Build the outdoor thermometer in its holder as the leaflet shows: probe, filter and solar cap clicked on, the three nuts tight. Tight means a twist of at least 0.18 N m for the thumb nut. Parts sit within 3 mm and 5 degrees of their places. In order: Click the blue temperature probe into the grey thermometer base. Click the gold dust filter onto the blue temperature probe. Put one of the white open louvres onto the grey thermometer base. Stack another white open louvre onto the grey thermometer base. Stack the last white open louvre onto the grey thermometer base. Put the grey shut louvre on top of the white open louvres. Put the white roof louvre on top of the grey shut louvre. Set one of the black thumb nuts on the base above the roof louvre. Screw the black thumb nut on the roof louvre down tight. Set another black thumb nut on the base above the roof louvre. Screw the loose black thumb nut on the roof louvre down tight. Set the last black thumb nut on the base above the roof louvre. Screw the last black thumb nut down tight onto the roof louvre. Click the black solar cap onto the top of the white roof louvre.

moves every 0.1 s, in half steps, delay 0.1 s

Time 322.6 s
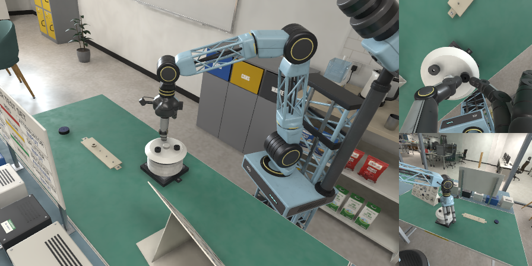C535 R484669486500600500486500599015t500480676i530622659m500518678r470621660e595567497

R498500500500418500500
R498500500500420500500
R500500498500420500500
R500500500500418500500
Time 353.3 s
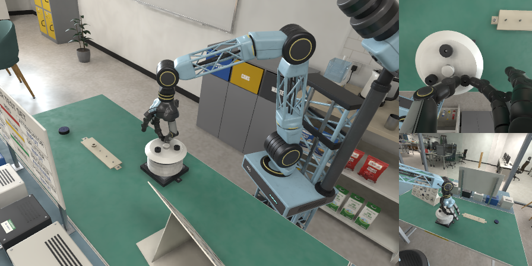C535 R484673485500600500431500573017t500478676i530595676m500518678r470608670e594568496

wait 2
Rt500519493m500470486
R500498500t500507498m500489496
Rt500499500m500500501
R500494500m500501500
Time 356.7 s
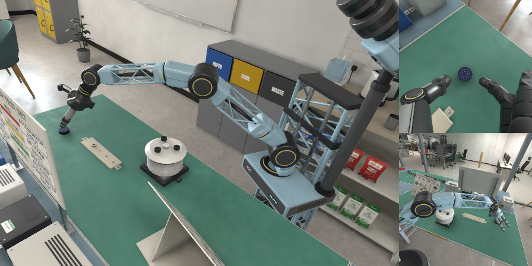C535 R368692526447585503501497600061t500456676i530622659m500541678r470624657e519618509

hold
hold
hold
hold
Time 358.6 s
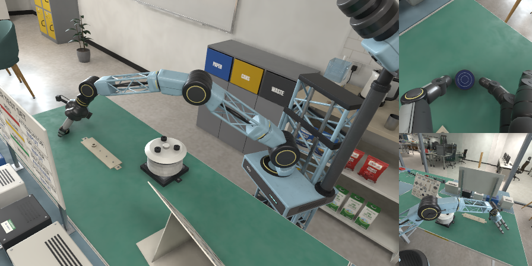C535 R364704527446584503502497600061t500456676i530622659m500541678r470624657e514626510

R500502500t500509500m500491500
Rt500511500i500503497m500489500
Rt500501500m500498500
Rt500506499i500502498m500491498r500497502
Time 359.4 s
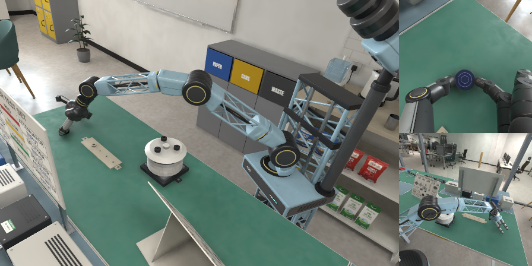C535 R363704527446584503502497600040t500466675i530612667m500529677r470617663e514626510

R516458495500496500500t500515496i500497502m500479493r500492506
R531444488502492498500r500492505
R556436478503482492500i500499500r500492505
R578440466507472487500i500501499r500492505
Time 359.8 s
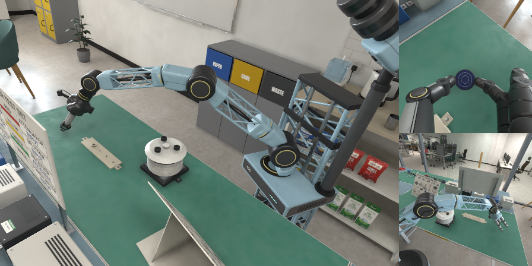C535 R370694524448585500494496600040t500466675i530606672m500530677r470607670e520616510

R592444465509462485500r500492505
R595452463507456483500e556436500
R595460463507452481500e552444494
R597466459505450484500e550450494
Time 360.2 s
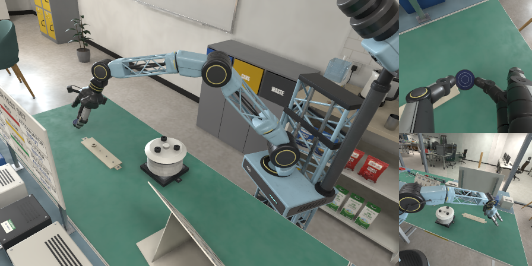C535 R391683516458590491464492593040t500466675i530603673m500529677r470600675e533601509

R599468460503450486500e550454498
R599470462501448486500e550458498
R597472461499448488500e548460496
R599474458499448488500e548462498
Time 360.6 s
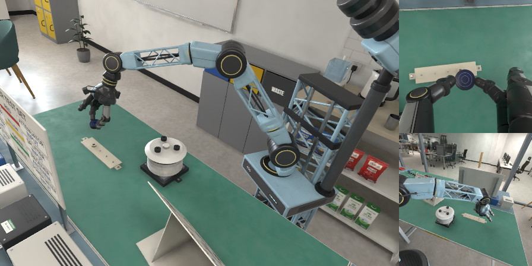C535 R412676507471593479431495572040t500466675i530603673m500529677r470599675e546590508

R601474458497448490500e548466496
R599476460493448490500e546470497
R599478460491450493500e546472497
R599478462492450495500e546472501
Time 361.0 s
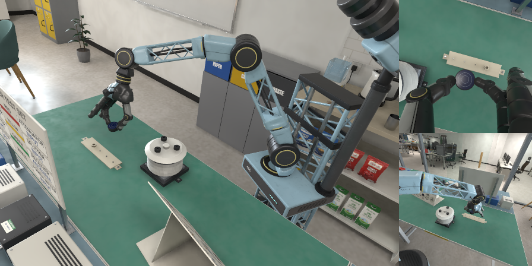C535 R435671498485594468409500542040t500466675i530603673m500529677r470599675e557582508

R601478460490448497500e548474498
R599480460488448497500e546476497
R599482460486450499500e546478497
R601482460484452499500e546478499
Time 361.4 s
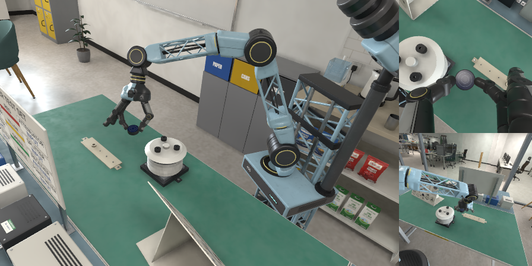C535 R457667489499591458400502505040t500466675i530603673m500529677r470599675e569576507

R603486460482454501500e548478496
R601490460482458501500e550480494
R595496463486468501500
R582502468492480501500
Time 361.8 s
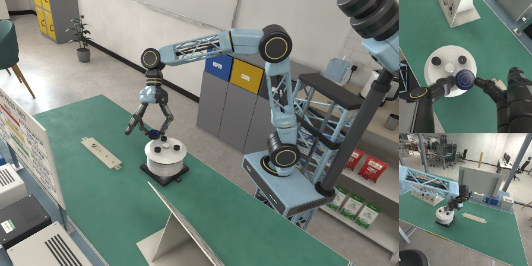C535 R479664480511585449403498476040t500466675i530603673m500529677r470599675e582571506

R554510478
R529514488498496498500
R510512495
hold
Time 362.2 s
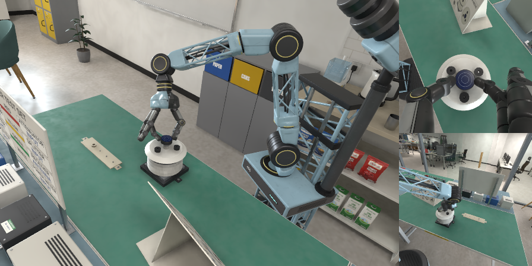C535 R487667477513584448404497471040t500466675i530603673m500529677r470599675e587569505

hold
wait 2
R500502500
R498504498
R498508498502500500500
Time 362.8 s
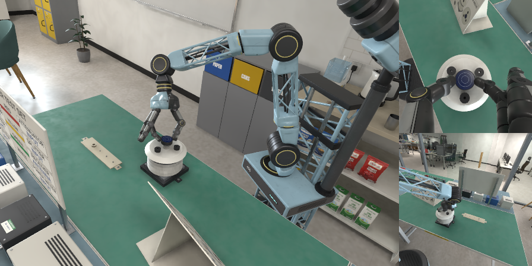C535 R487667477513584448404497471040t500466675i530603673m500529677r470599675e586570505

R498510498
R500510498
R500510500
R500510500
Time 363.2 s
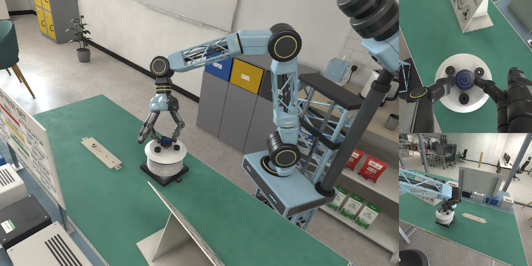C535 R486669476513585448404498471040t500466675i530603673m500529677r470599675e585570505

R500510500
R502510500
R502510500
R500508500
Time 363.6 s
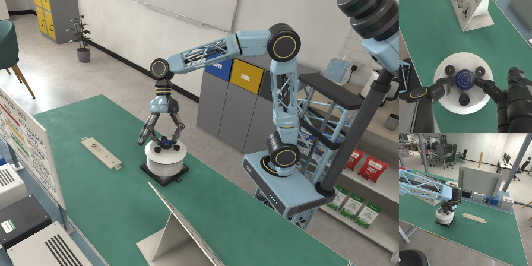C535 R487671476513585448404498471040t500467675i530603673m500530677r470599675e585570505

R500498500
R500492500
hold
hold
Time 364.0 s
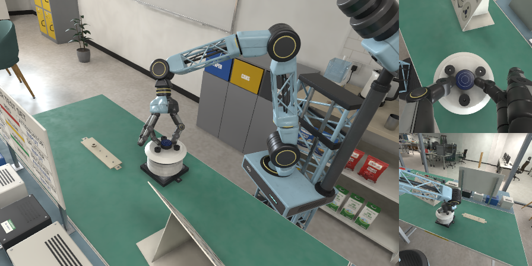C535 R487671476513585448404498471040t500467675i530603673m500530677r470599675e585570505

hold
hold
R500502500
R500504500
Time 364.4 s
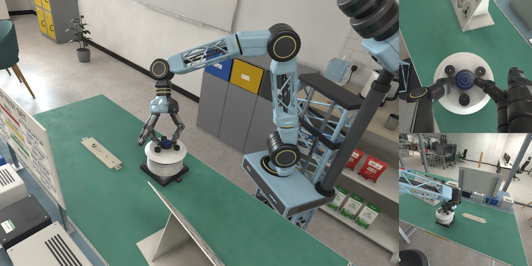C535 R487671476513585448404498471040t500467675i530603673m500530677r470599675e585570505

R500508500
R500510500
R500510500
R500508500
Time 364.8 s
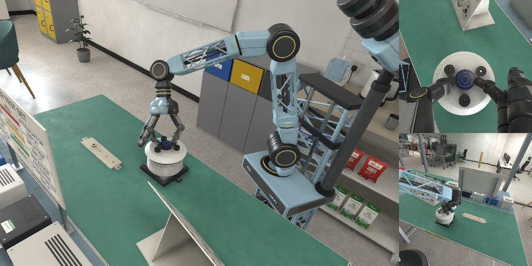C535 R487672476513585448404498471040t500467675i530603673m500530677r470599675e584570505

hold
hold
R500502500
R500496500
